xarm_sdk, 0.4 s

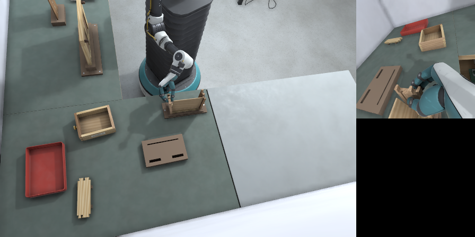R 490 -445 925, 77 -28 -57, -42 -90 -12, 8, tips 16 33 124, 23 56 125, 6 56 126, -10 41 60, -21 40 55. Base. Camera 925 -874 2078, -25 32 -91, 60 80 11
arm.set_servo_cartesian([490.4, -445.5, 925.1, -168.2, -54.4, -34.6])
arm.set_gripper_position(73)
arm.move_thumb(15.5, 33.0, 124.4)
arm.move_index(23.5, 56.5, 125.2)
arm.move_middle(6.1, 56.2, 125.6)
arm.move_ring(-9.6, 41.2, 60.2)
arm.move_little(-21.4, 40.0, 54.6)
base.move(0.0, 0.0, 0.0)

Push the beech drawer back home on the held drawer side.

arm.set_servo_cartesian([491.4, -443.0, 923.4, -170.8, -54.5, -32.5])
arm.set_gripper_position(0)
arm.move_thumb(15.3, 39.1, 122.6)
arm.move_index(23.0, 54.0, 124.4)
arm.move_middle(6.5, 52.4, 124.5)
arm.move_ring(-9.7, 41.4, 60.2)
arm.move_little(-20.6, 40.2, 55.3)
